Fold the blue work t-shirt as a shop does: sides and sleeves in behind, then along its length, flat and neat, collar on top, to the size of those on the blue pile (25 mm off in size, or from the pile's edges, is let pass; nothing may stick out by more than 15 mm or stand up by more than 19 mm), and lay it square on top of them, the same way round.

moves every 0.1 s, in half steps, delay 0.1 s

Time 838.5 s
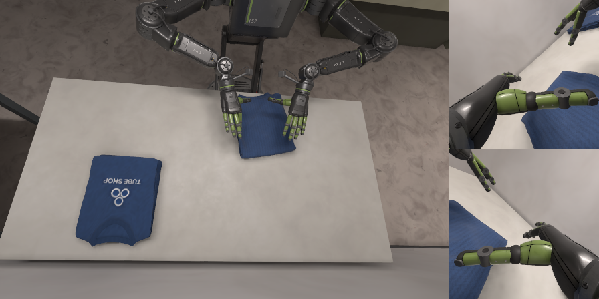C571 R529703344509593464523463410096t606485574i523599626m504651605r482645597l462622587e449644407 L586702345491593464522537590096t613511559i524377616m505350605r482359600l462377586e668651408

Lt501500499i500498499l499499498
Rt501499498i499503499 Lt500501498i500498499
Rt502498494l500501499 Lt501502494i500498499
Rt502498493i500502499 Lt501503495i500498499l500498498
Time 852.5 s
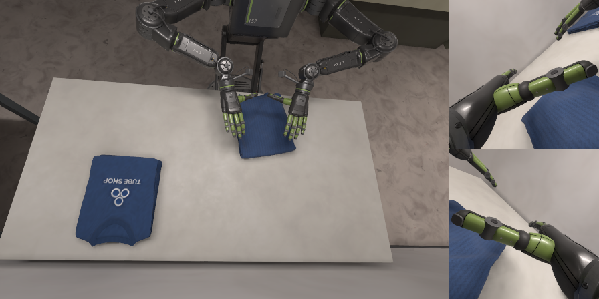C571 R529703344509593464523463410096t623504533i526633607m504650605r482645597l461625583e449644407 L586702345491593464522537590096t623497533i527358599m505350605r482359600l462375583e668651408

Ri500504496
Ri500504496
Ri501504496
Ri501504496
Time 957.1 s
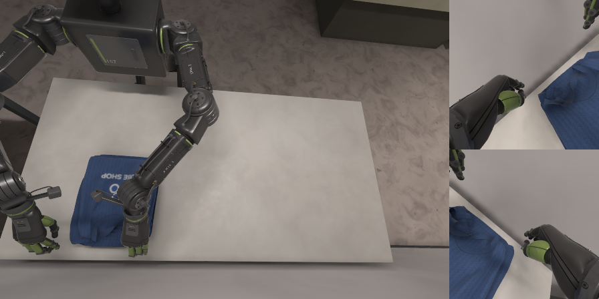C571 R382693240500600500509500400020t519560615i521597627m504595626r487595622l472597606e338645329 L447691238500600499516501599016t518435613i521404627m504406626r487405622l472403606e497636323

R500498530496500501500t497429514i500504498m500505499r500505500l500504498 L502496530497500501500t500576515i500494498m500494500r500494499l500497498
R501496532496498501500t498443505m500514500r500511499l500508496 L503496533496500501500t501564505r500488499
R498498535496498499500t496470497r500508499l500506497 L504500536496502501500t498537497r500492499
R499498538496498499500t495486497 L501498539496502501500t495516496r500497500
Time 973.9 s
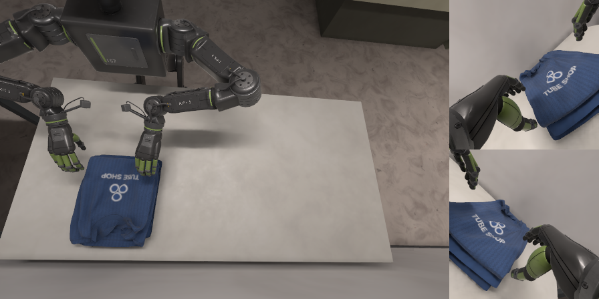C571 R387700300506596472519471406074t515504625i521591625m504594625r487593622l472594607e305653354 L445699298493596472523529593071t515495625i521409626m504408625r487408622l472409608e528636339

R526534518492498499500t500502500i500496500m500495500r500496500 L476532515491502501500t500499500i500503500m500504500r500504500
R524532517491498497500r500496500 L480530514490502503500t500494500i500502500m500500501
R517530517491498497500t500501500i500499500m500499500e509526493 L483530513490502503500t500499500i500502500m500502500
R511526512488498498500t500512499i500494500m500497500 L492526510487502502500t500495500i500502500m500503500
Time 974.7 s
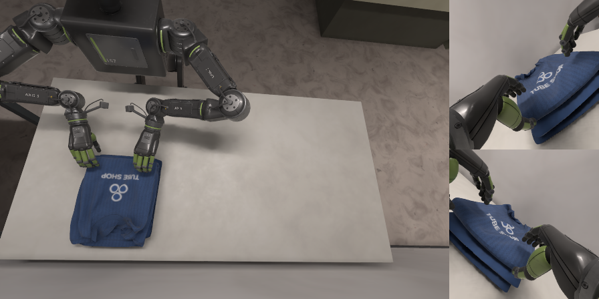C571 R392713304510588454519453414066t515507625i521587625m504588625r487588622l472590609e308666352 L440711301487588454523548585065t515493625i521413626m504412626r487411622l472410609e522651333

R499512504480500495500e496536518 L504514506482500504500
R498510506480500495500e497530516 L504510506482500504500
R500506506480500495500 L502508505481500506500e504542508
R500506506482500496500 L502506505481500506500e509546512
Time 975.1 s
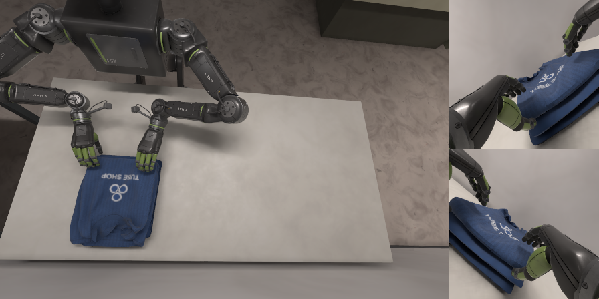C571 R392715304513580441517440422066t515506625i521587625m504587625r487588622l472590609e307673356 L440713301484580442521560577066t515493625i521413626m504412626r487411622l472410609e522659334

R498504506482500496500 L504504506482500504500
R499502504484500497500 L505502504483498505500e506538513
R499502504484500497500 L502502505486500504500
R500502506486500497500 L503502503486500504500e508530513
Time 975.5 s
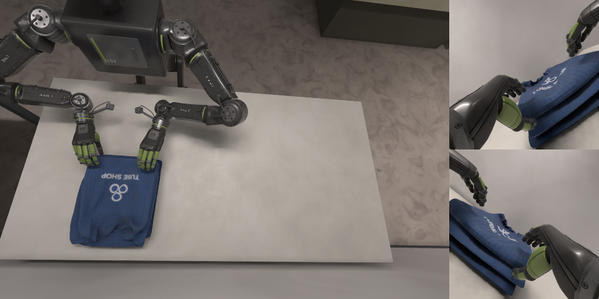C571 R392716304515571432516430430066t515506625i521587625m504587625r487588622l472590609e307677358 L441714302481572433519570569066t515493625i521413626m504412626r487411622l472410609e524667336

R500502506486500497500 L501502504486500504500
R501500504489500496500 L502502505489500502500
R499500504491500497500 L502500505490500503500
hold
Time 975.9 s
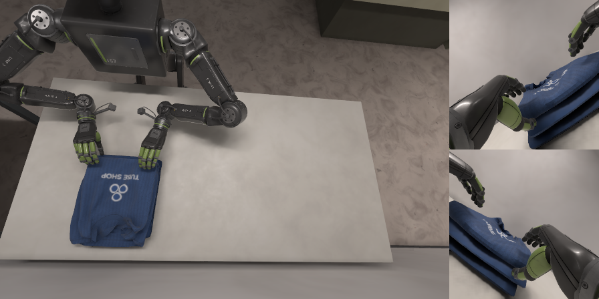C571 R392716305517565426514424437066t515506625i521587625m504587625r487588622l472590609e308680359 L441714302480565427517576563066t515493625i521413626m504412626r487411622l472410609e524672338

R501498503
hold
hold
R501500498 L501500498
R499500496 L499502496
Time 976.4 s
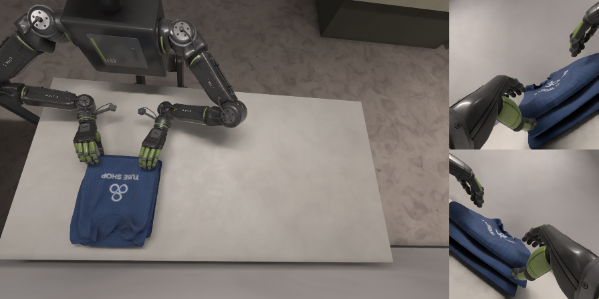C571 R392716305517564425514423437066t515506625i521587625m504587625r487588622l472590609e308680359 L441714302479564426517576562066t515493625i521413626m504412626r487411622l472410609e524672338

R500500494 L500502494
R499502491 L501504492
R500502487 L502502488
R501502485 L502502488
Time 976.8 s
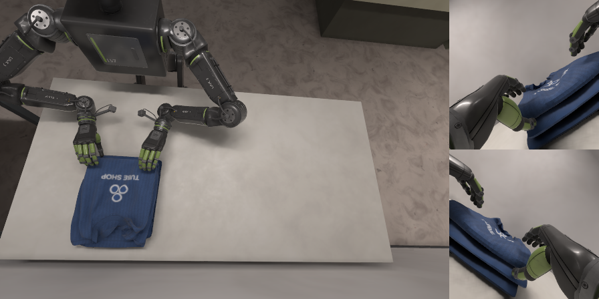C571 R391716303517565425514424437065t515507625i521587625m504587625r487588622l472590609e308680359 L441715300479564426517576562065t515493625i521413626m504412626r487411622l472410609e524672338

R502502484498500499500 L501502485498500499500
R502502484 L502500484t500502500
R502500484498500499500t501499499e506496489 L502500484497500501500
R501498485 L501500485
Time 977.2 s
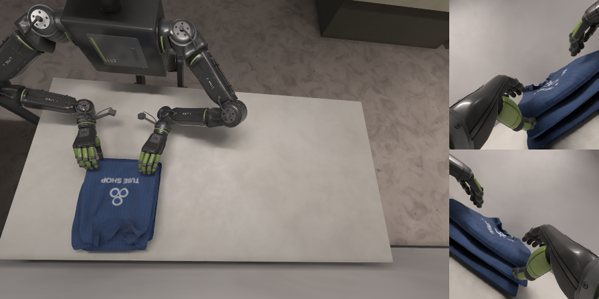C571 R392717299517564425514423438065t514507624i521587625m504587625r487588622l472590609e309679357 L441715296479564426517577561065t515492625i521413626m504412626r487411622l472410609e524672338

R500498487497500501500 L500498487t500503500
R502498488t501499500 L502498488498500499500
R502498494498500499500
hold
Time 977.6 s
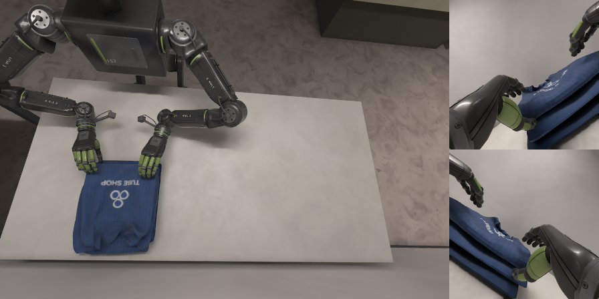C571 R392717297517563424514423438066t515506624i521587625m504587625r487588622l472590609e309679357 L441715294479563425517578561065t515493625i521413626m504412626r487411622l472410609e524671338

Lt499503500
Rt501500501 Lt499503499
hold
Rt500500501
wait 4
Rt500500499
hold
hold
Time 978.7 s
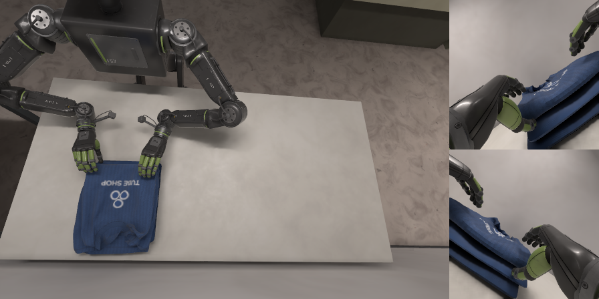C571 R392717297517563424514423438066t515506624i521587625m504587625r487588622l472590609e309679357 L441715294479563425517578561067t515494624i521413626m504412626r487411622l472410609e524671338

Lt500501501
hold
hold
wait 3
R500498500
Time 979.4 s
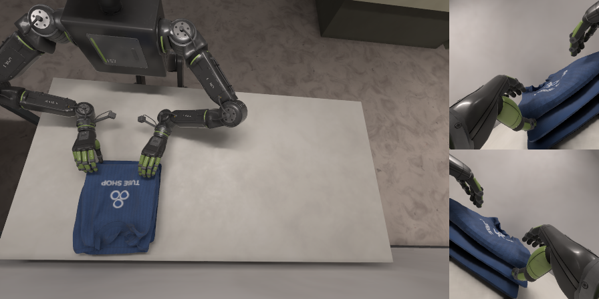C571 R392717297517563424514422438066t515506624i521587625m504587625r487588622l472590609e309679357 L441715294479563425517578561066t515494625i521413626m504412626r487411622l472410609e524671338

hold
hold
Rt500500501
Lt500501499
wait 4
L499498502
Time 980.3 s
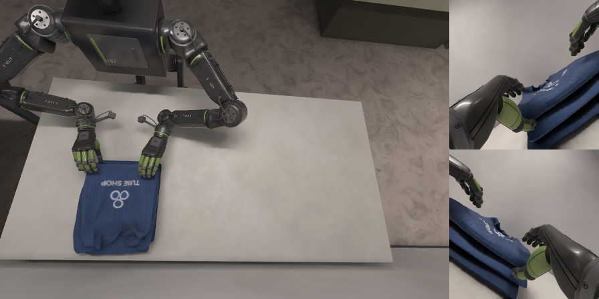C571 R392717297517563424514422438065t515507625i521587625m504587625r487588622l472590609e309679357 L441715294479563425517578561066t515494624i521413626m504412626r487411622l472410609e524671338

Rt499499499
hold
hold
hold
Rt501500500 Lt500500501
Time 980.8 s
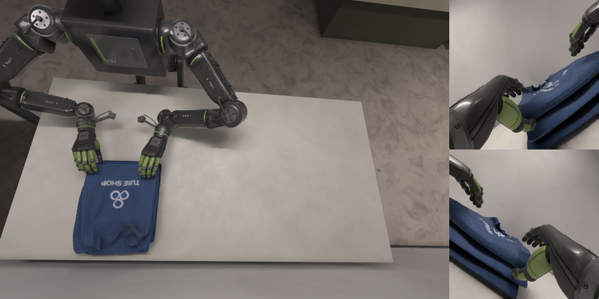C571 R392717297517563424514422438066t514506624i521587625m504587625r487588622l472590609e309679357 L441715294479563425517578561066t515494624i521413626m504412626r487411622l472410609e524671338

hold
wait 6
R501494504498500499500t500500501 Lt500501500
R500492506 L501496503497500501500t500502499
R501492504498500499500
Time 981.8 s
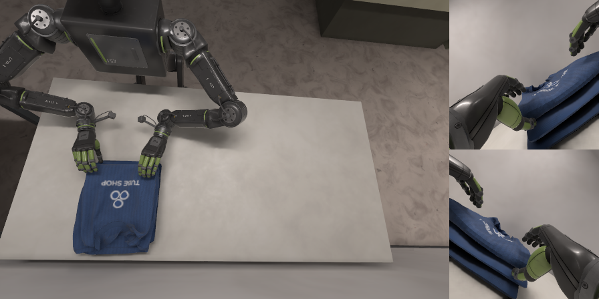C571 R392716297517563424514422439066t515506625i521587625m504587625r487588622l472590609e309679357 L441715294479563425517578561065t515493625i521413626m504412626r487411622l472410609e524671338

R501494503496500499500 L499496502497500501500
R501496498t500500499 L500496500t500501500
R500498494 L501496498496500501500t501500500
R501498490497500501500 L501498496
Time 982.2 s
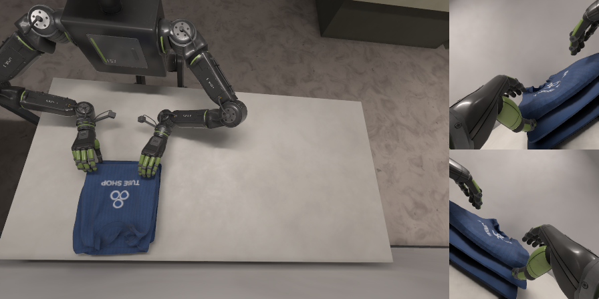C571 R392715297517561423513421440066t515506625i521587625m504587625r487588622l472590609e309679357 L441715294479561424516579559067t515495624i521413626m504412626r487411622l472410609e524672338

R502496488496500501500 L501500496t500499501
R500496487 L501498496497500501500
R500498487498500499500 L501498496t499500500
R500498487498500499500 L499498496497500501500
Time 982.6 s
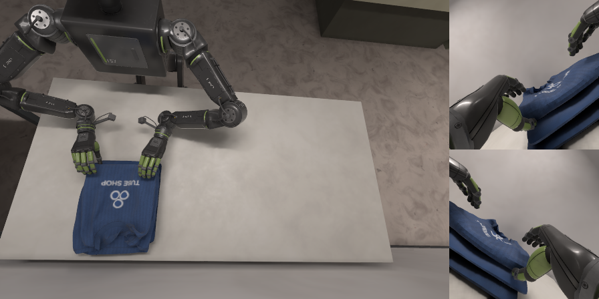C571 R392715294517560422513420442066t515506624i521587625m504587625r487588622l472590609e310679356 L442715292479560423516580558066t515494625i521413626m504412626r487411622l472410609e524672338

R500498487498500499500 L499498496
R500498494498500499500
hold
hold
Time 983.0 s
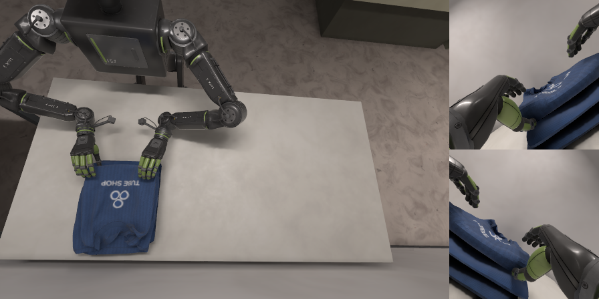C571 R392715291518559421513419443066t515506624i521587625m504587625r487588622l472590609e310679356 L441715291478559422516581557066t515494624i521413626m504412626r487411622l472410609e524672338

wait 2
R501500503t500505500i500497500m500496500r500497500l500497500 L501500503t500496500i500503500m500504500r500503500l500503500
R501502504t500513500i500488500m500488500r500488500l500488500 L501502504t500488500i500511500m500512500r500512500l500513500
R501502504t500513500i500488500m500488500r500488500l500488500 L502502505t500488500i500511500m500512500
R498502506t500512500i500488500m500488500r500488500l500489500e501496498 L501502504t500489500i500511500m500513500r500512500l500511500
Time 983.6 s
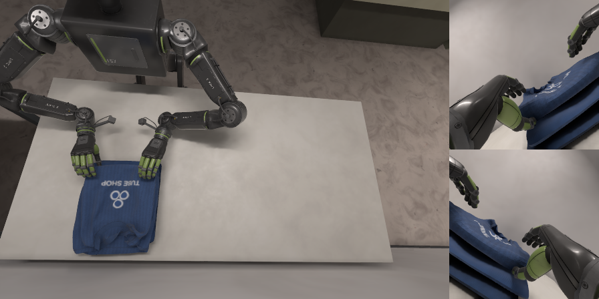C571 R392716292518559421513419443051t515514624i521579626m504580625r487580622l472581609e310680356 L442715292478559422516581557051t515487624i521420626m504420626r487419622l472420609e524672338

R498502506t500509500i500488500m500488500r500488500l500488500 L501502504t500490500i500513500m500513500r500513500l500512500
R501502504t500509500i500488500m500488500r500488500l500488500 L501502504t500491500i500513500m500513500r500513500l500513500
R501502504t500509500i500488500m500488500r500488500l501488500 L502502505t500490500i500513500m500512500r500513500l501511500
R501502504t500509500i500494500m500495500r500494500l501494500 L502502505t500490500i500507500m500507500r500506500
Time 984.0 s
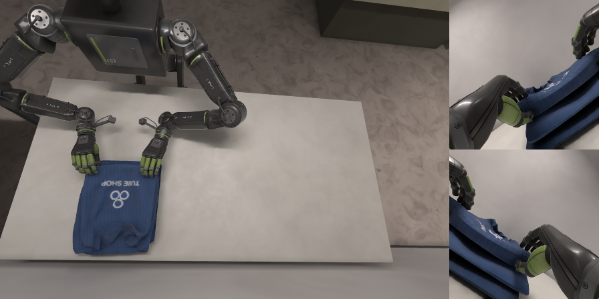C571 R392717292518559421513419443024t515526624i521564626m504565625r487565622l472567609e310679356 L442716292478559422516581557024t515475625i521436626m504436626r487435622l472435609e524673338

R498502506m500498500r500494500l500495500 L500502506t500495499i500505499m500503499r500508499l500507500
R498502506t501510497i500493498m500496499r500493500l500494500 L501502504t501483494i500511496m500507497r500509499l500508500
R501502504t502520492i500486495m500492497r500493500l500493500 L501502504t502474490i499517494m500510496l500507500
R501502504t502524490i499483494m500491497r500495499 L502502505t502479492i499513495m500508497
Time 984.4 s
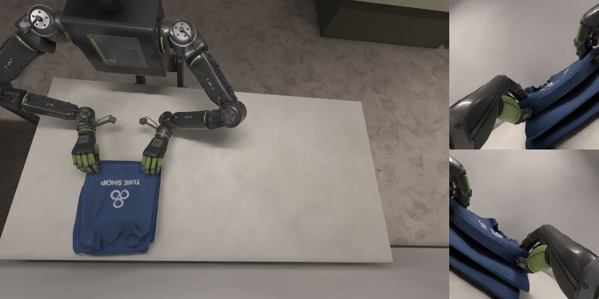C571 R391717293518559421513419443008t516536623i521557625m504559625r487556622l472558610e310680356 L442717293478559422516581557006t516465623i521444624m504444625r487445622l472444609e524674339

R500502506t501519492i499487495 L502502505t502483493i500511496m500505498
R500502506t501516494i499488496r501497499l500498500 L502502507t501485495i500510497r501503500l500502500e494502498
R501502504t501514495i500489497l500498500 L500502506t501489497i500508498m501504499e495500496
R499502504t500511496i500491497m500496499r500497500l500498500 L501502504t500492498i500506499m501503500l500502500e497498497
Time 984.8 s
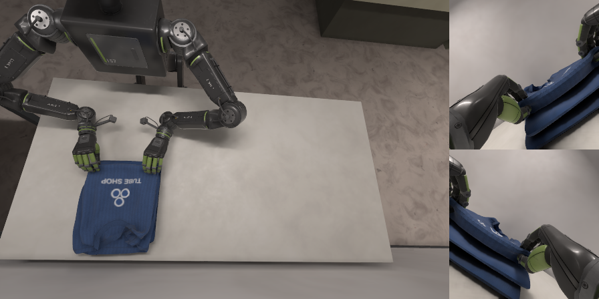C571 R391718294518559421513419443004t516537623i521556625m504556624r487553622l472554609e310681356 L442718294478559422515581557005t516465623i521445625m504445624r487448622l472447609e524674339

R498502506t500508498i499492498r500497500l500498500 L502502505t500494499m500503500r500503500l500502500e498500499
R498502506t499505499i499494498m500497500r500497500 L501502504t500495499i500505499r500504500e499504502
R501502504t499504500i500495499m500498500r500497499l500498500 L501504504t499495499l500502500
R501504504t499504500r500497499 L502504505t499495499i500504499
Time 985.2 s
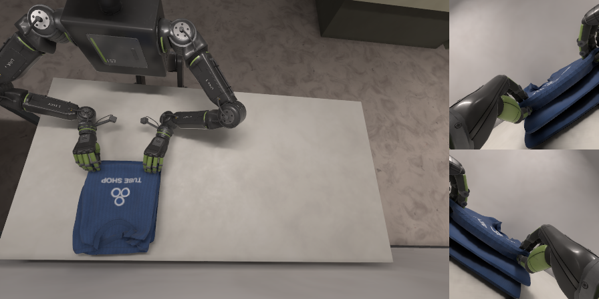C571 R391719295518559421513419443005t516535624i521555626m504555625r487551622l472552609e310681357 L442718295478559422515581557006t516467625i521445626m504446625r487450623l472449609e524674339

R501504504t499503499i500496499 L502504505t499496499i500503499
R499502504t499503499m501497499r501497500l500498500 L501502504
R499500504 Lt499496499m500502500
Rt499503499 Lr500502499
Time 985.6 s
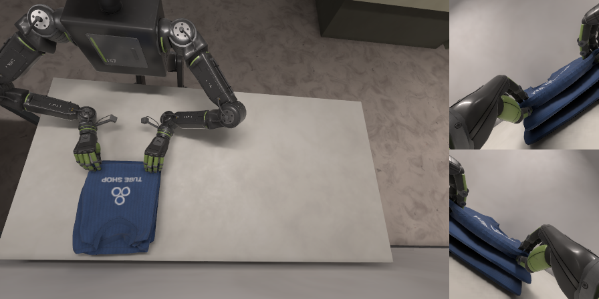C571 R391720295518559421513419443006t516533624i521554626m504554625r487549622l472550610e310681357 L443719295478559422516581557007t516468625i522446626m504447625r487451623l472451609e524675339

Rr500498499 Lt499496499
Rm500499500
Rt499503500i500498500
hold
hold
Rt499504499i500497499m500498499
hold
hold
hold
Lt499496499
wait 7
R501502503 L501502503
R501504503 L501504503e504512508
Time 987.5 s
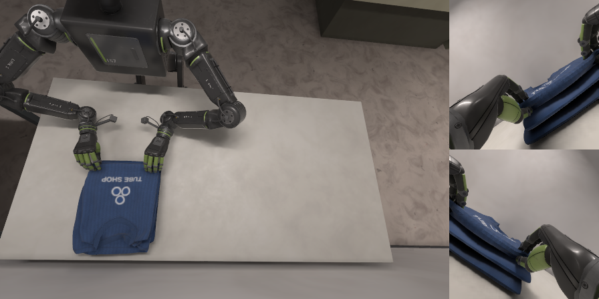C571 R391720295518559421513419443006t516533625i522554626m504554626r487548622l472549610e310681357 L443719295478559422516581557007t516469625i522446626m504447626r487451622l472451609e524675339

R501506503 L501504503e507514511
R500506500 L501506503e505514510
R500506500 L502508501e502512507
R500508500 L502508501
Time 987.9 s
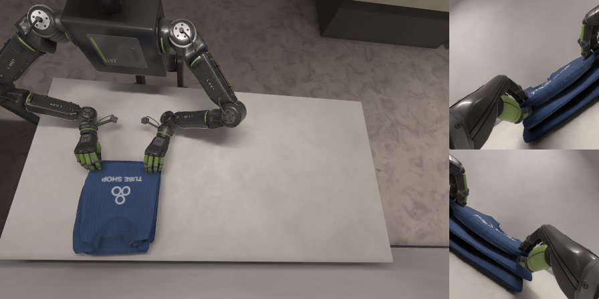C571 R391721295518558421513419443005t516533625i522554626m504554626r487548622l472549609e310682357 L442720295478559422515581557006t516468625i522446626m504447626r487451623l472451609e525678341

hold
hold
hold
R501502504 L501504503
R502502507
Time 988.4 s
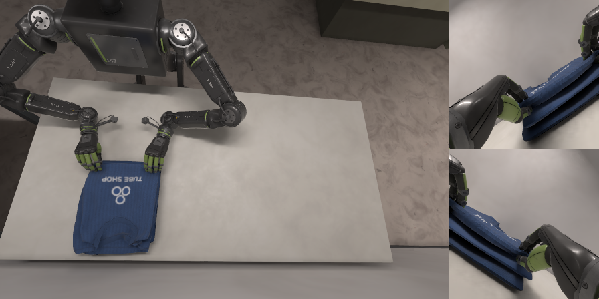C571 R391722295518558421513419443005t516534625i522554626m504554626r487548622l472549610e310683357 L442721295478559422515581557006t516467625i522445626m504447626r487451623l472451609e525678341

R501502509 L502504507
R502502511 L503504510
R502502513 L503504510
R502502513 L502504511
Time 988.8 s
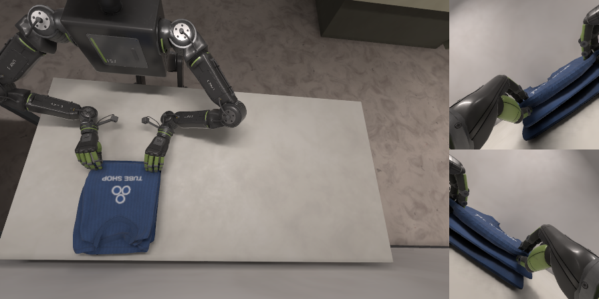C571 R391722297518558421513419443005t516534625i522554626m504554626r487548622l472549610e310683358 L443721296478558422515581556006t516467625i522445626m504446626r487451623l472451609e525678341

R501502515 L504502512
R502502518 L504502512
R503502516e501498498 L502502511
R502502513 L502502511
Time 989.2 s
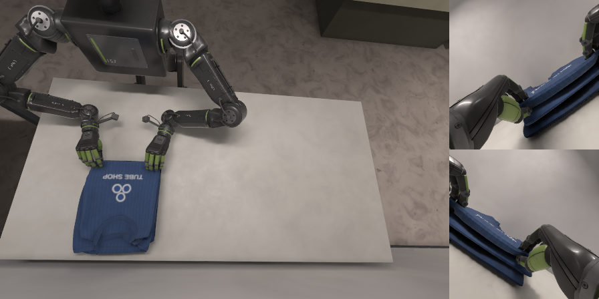C571 R391722300518558421513419443005t516534625i522555626m504554626r487549622l472549609e310683358 L443721298478559422515581557006t516467625i522445626m504446626r487451623l472451609e526679342

R502502513 L502504511
R501502515 L502504511
R502502513 L502502511
R500502511 L503502510
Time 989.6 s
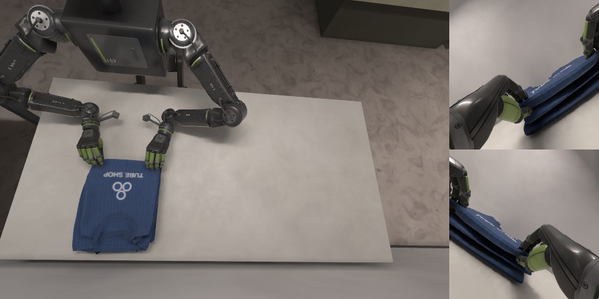C571 R392722302518558421513419443006t516534625i522555626m504554626r487549622l472549609e310684359 L443721299478558422515581556006t516467625i522445626m504446626r487451623l472451609e526679343

hold
R501498503
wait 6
R501496503 L501502504
L501500504
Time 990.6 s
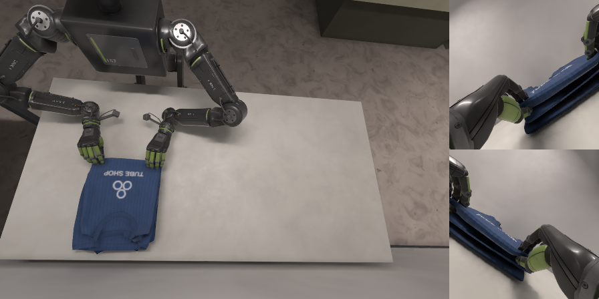C571 R392722303518559421513419443006t516533625i522554626m504554626r487549622l472549610e310684359 L443721300478559422515581556006t516467625i522445626m504446626r487451623l472451609e526679343

R499494502 L501498504
R499492502502500501500 L501496504
R501492504 L500494506503500499500
R501494504 L500494506
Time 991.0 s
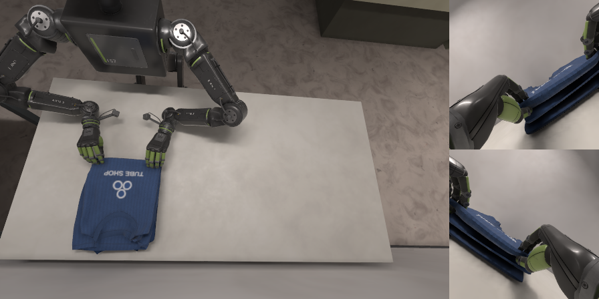C571 R392721303518559421513420442006t516533625i522554626m504554626r487548622l472549609e310683359 L443720300478559422516581557007t516468625i522445626m504446626r487451623l472451609e526679343

R501496504502500501500 L500496506
L502496507
R500498506 L500498511503500499500
R499498508502500501500 L498498516
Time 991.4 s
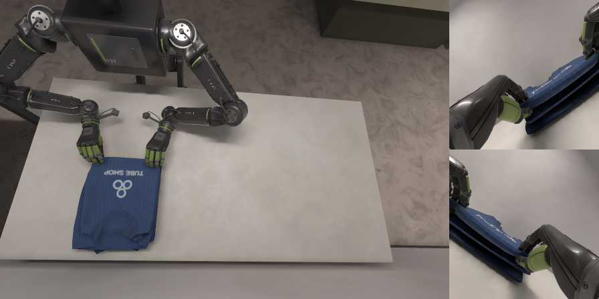C571 R392721303517560422513420441006t516533625i522554626m504554626r487548622l472549610e310683359 L443720301479560423516580558007t516469625i522446626m504447626r487451622l472451609e527679343

R499498510 L500498519
R499496510 L500498519502500501500e496502499
R499498508502500501500 L498498516
R499498508 L498498516503500499500
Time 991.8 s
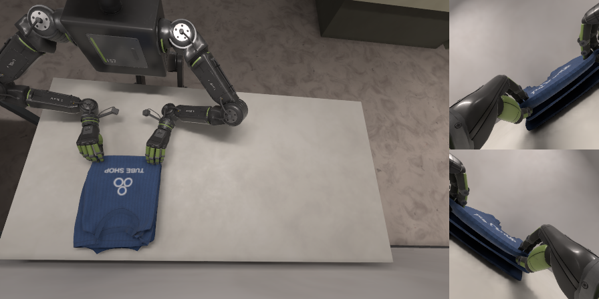C571 R391721305517562423514421440006t516533625i522554626m504554626r487548622l472549609e309683360 L443720305479561424516579559007t516469625i522446626m504447626r487451622l472451609e526679343

R500498506502500501500 L498500516
R499500508504500499500 L499500515503500499500
R500500506 L498500512
R500500506502500501500 L500500511503500499500
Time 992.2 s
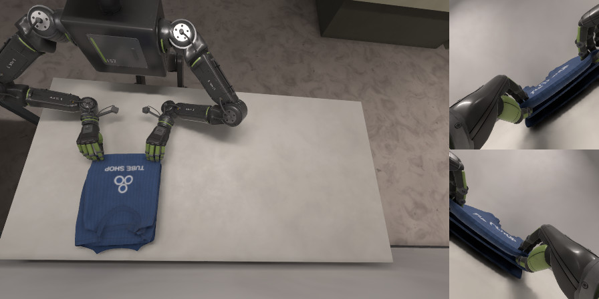C571 R391721306517563424514422438006t516533625i522554626m504554626r487548622l472549609e308683360 L443720308479563425517578561008t516469625i522446626m504447626r487451622l472451609e526680344

R500500506 L500500511
R500500506502500501500 L499500508502500501500
L500500506e502508507
hold
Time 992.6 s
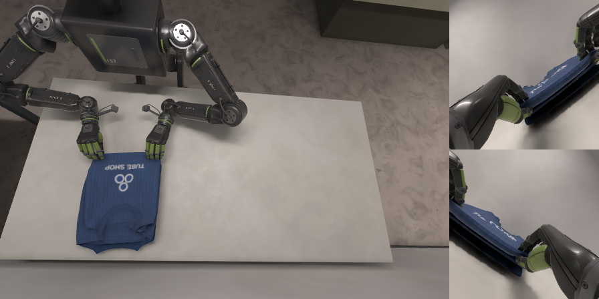C571 R391721307517564425514423437006t516533625i522554626m504554626r487548622l472549609e308683361 L443720309479564426517577562008t516469625i522446626m504447626r487451622l472451609e527681344

hold
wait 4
Rt499502500i500499500m499500500r500501500l500502500 L499498502t499497500i500501500m500500499r500500499l500499500
R501496503t499493500i500510501m499511501r500509501l497512503 Lt499506500i500489501m500488501r500492501l497489503
Rt499481500i500526501m500525501r499526502l497529502 L499496502t499518500i500475501m500473501r498473502l497472503
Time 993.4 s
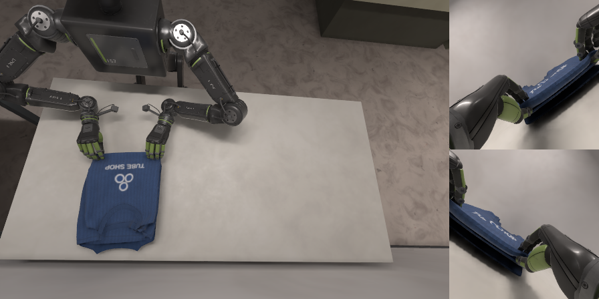C571 R391721307517564425514423437008t516532625i522554626m504555626r487549622l472550610e308683361 L443720310479564426517577562009t515470625i522445626m504446626r487451622l472450610e527682345

Rt499476499i499530500m501527500r500534501l501536499 Lt500523499i499472500m500471500r499463500l501467500
R502496501i499518499r501524499l503524497 L499496502t500518499i499482499r500473498l503474497
R502496501502500501500i500511498m500511499l503513497 L499496502503500499500i500489498m501490498r502487498l503487497
Rr500507498 Li500495499r502495499l502494498
